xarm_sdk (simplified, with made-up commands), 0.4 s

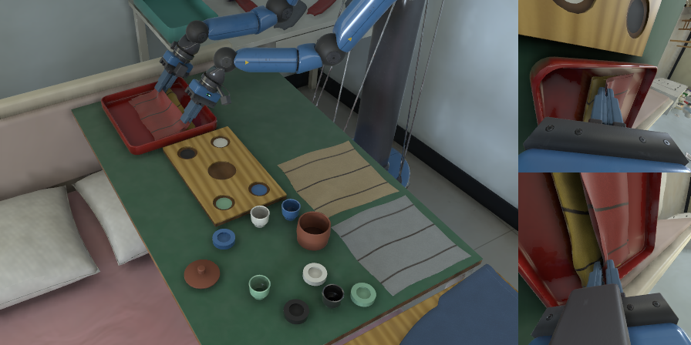R 700 -183 36, 64 2 -76, 76 3 64, 11. L 693 14 37, 64 2 -76, 76 3 64, 2. Base. Camera 1183 1352 1097, -36 -64 -67, -88 48 2
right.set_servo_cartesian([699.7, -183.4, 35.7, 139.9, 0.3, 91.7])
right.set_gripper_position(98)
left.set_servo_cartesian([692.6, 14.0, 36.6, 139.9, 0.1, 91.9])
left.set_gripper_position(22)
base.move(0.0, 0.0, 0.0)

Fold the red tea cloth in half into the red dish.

right.set_servo_cartesian([698.7, -183.3, 33.8, 140.3, 0.2, 92.0])
right.set_gripper_position(52)
left.set_servo_cartesian([691.7, 14.2, 34.6, 139.9, 0.0, 91.9])
left.set_gripper_position(5)
base.move(-0.1, 0.0, 0.0)
